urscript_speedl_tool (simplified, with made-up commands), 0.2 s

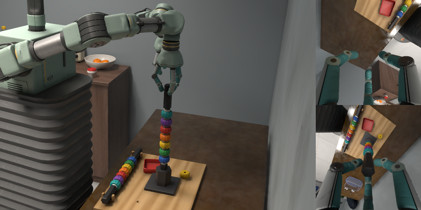R 61 502 1388, 0 100 0, 96 0 -27, 31, tips 0 -24 146, 20 12 146, -20 11 146. L 61 518 1685, 11 99 11, -72 15 -68, 57, tips 0 37 147, 32 -18 147, -32 -18 147. Base. Camera 925, 2 38 93, 100 -5 0

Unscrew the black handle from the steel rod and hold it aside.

right: speedl(in_tool([0.000, 0.000, 0.000, 0.00, 0.00, 0.00]), a=5)
right: rq_move(187)
right: set_thumb([0.000, 0.000, 0.000])
right: set_index([0.000, 0.000, 0.000])
right: set_middle([0.000, 0.000, 0.000])
left: speedl(in_tool([0.000, 0.000, 0.000, 0.00, 0.00, 0.00]), a=5)
left: rq_move(151)
left: set_thumb([0.000, 0.000, 0.000])
left: set_index([0.000, 0.000, 0.000])
left: set_middle([0.000, 0.000, 0.000])
set_base([0.000, 0.000, 0.00])
